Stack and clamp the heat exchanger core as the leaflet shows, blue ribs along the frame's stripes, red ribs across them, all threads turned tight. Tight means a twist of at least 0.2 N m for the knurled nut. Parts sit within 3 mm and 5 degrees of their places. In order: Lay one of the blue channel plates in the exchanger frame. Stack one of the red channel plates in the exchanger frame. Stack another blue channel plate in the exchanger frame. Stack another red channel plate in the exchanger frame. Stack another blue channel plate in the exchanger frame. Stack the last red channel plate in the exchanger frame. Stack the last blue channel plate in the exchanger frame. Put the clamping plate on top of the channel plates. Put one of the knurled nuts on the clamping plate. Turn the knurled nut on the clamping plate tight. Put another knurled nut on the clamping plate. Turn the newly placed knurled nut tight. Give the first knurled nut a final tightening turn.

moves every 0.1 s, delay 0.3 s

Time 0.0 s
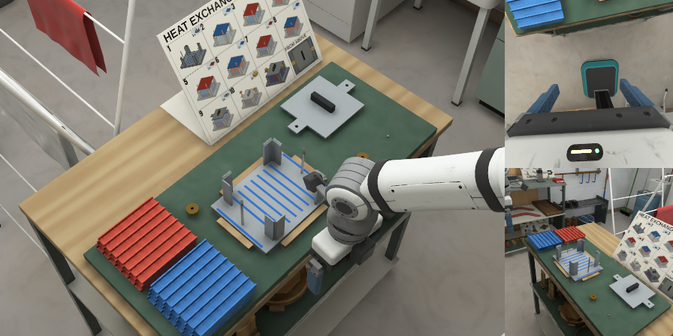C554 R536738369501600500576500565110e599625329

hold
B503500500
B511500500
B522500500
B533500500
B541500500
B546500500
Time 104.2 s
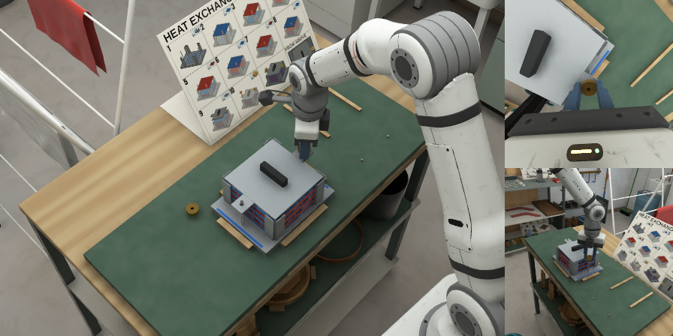C554 R527771458500600500519500598027e560645401

R500499501500560501500
R500499501499560501500
R500499501499560501500
R500499501500560501500
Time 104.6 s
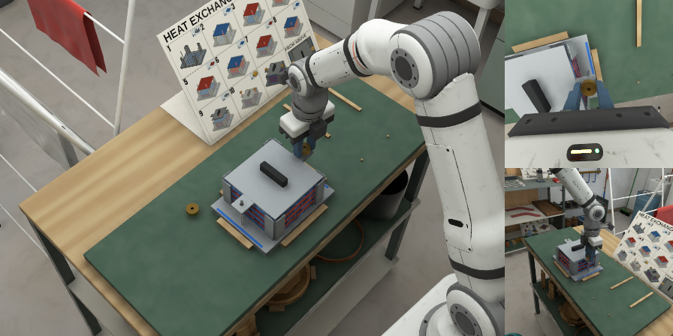C554 R527771457500600500586499552027e559645401

R500500501500560501500
R500500501500560501500
R501500501500560501500
R501499501501560500500
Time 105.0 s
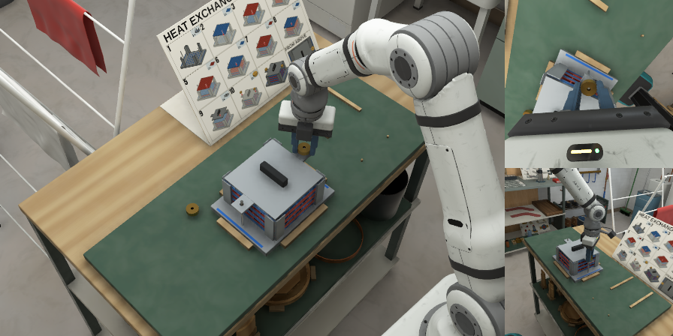C554 R527771457500600500596499471027e559646401

R501500501501560500500
R501500501500560500500
R501500500500561501500
R501500500500561501500
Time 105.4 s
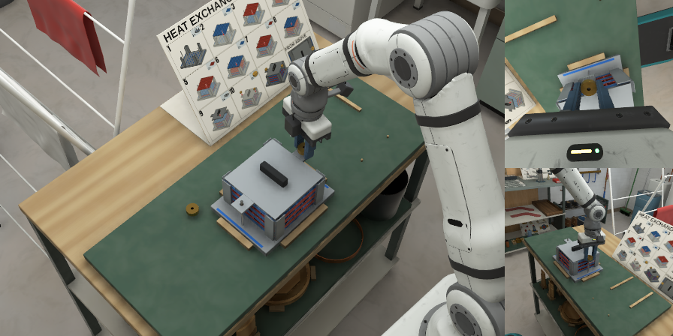C554 R526771458500600500534499406027e559646401

R501500500500560500500
R501499500500556500500
R501499500500537500500
R501499500500516500500
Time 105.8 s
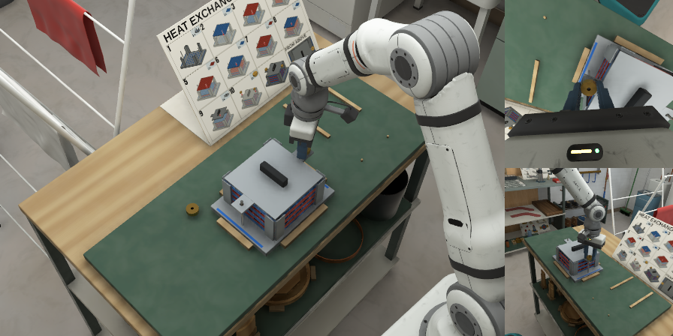C554 R526771458500600500453500412027e559646401

hold
hold
R501499500500500500515
hold
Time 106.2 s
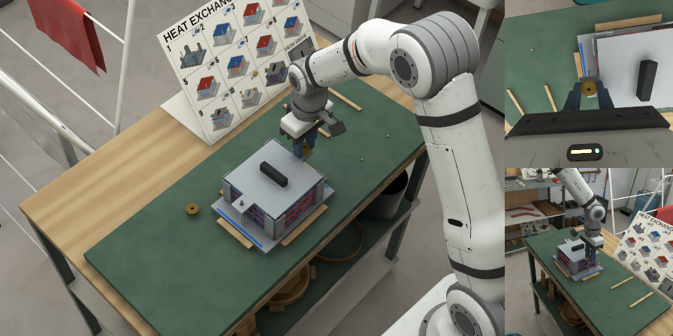C554 R526771458500600500427500432027e559646401

hold
R501499500500499500500
hold
hold
R500500499500496500500
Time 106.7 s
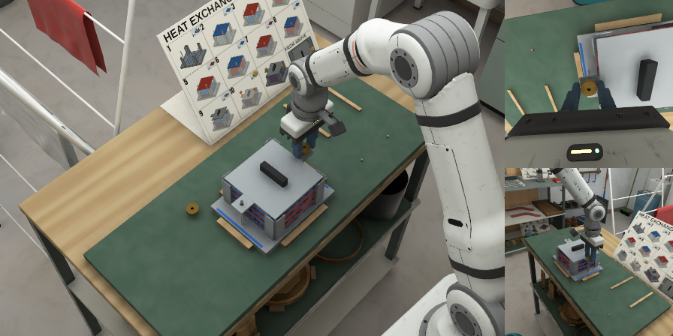C554 R527771458500600500426500432041e560645401

R500500499500477500500
R500500500500456500500
R500500500500444500500
R500500500500441500500
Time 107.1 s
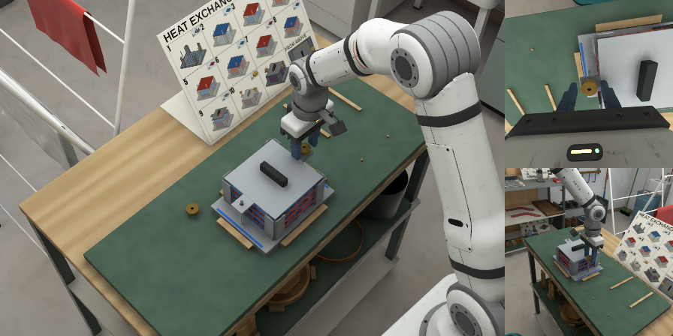C554 R527771458500600500430500429042e560645401

R500500500500440499500
R500500500501440499500
R500500500500441500500
R500499500500441500500
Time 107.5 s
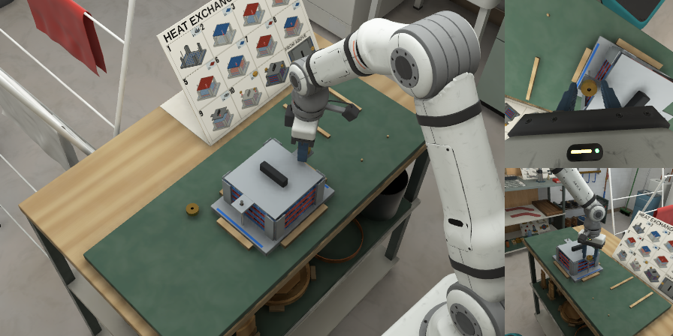C554 R527771458500600500488500401042e560646401

R500499500500441500500
R500500500500440500500
R500500500500440499500
R500500500500441499500
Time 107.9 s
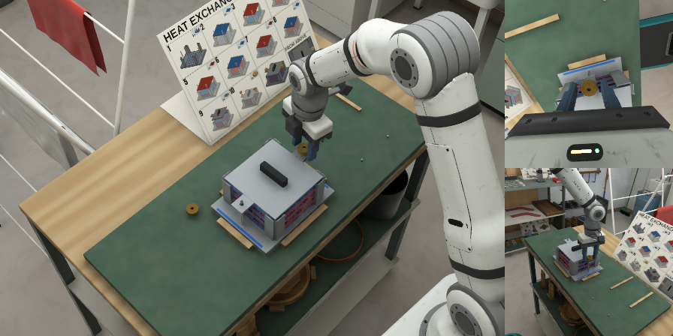C554 R527771458500600500565500424042e559646401

R500500499500441500500
R500500499500441500500
R501500500500440500500
R500499500501440499500
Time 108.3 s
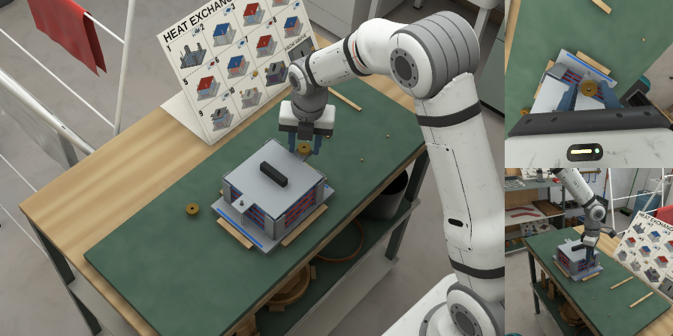C554 R526771458500600500600500506042e559646401

R500500500501441500500
R500500500500441500500
R501500500500441499500
R500498500500444499500
